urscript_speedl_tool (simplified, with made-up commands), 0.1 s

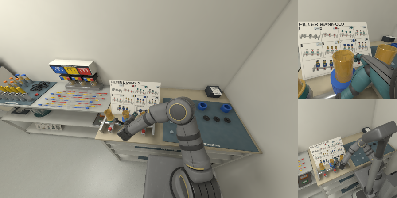R -156 620 390, -54 72 44, 67 4 74, 81, tips 13 -31 89, 18 110 90, 3 111 91. Base. Camera 1550, 0 73 69, 100 0 0

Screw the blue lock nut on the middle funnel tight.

speedl(in_tool([0.005, -0.013, -0.033, 0.65, 0.00, -0.01]), a=5)
rq_move(0)
set_thumb([0.000, 0.000, 0.000])
set_index([0.000, 0.000, 0.000])
set_middle([0.000, 0.000, 0.000])
set_base([0.000, 0.000, 0.00])
